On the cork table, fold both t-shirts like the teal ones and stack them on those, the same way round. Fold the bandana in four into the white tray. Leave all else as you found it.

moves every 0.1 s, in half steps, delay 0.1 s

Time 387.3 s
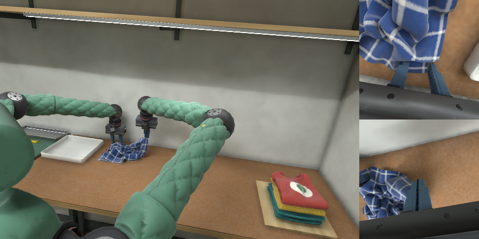C520 R464644559501596527599503485002e540573443 L418669576504600508401502515028e336581476

hold
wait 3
L499504498498500501500
L499504498497500503500
hold
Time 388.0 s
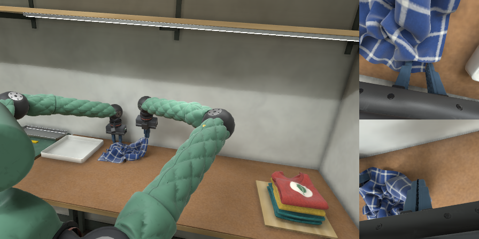C520 R465644559501596527599503485002e540573443 L419669576503600508401502515027e337581476

hold
L503504497500500500490
L507504497
hold
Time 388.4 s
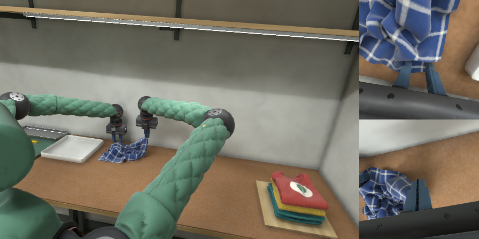C520 R465644559501596527599503485002e540573443 L419669576503600507401502515023e338581477

hold
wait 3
L505504497500502500492
L507504496500502500492
L507504496502500500492
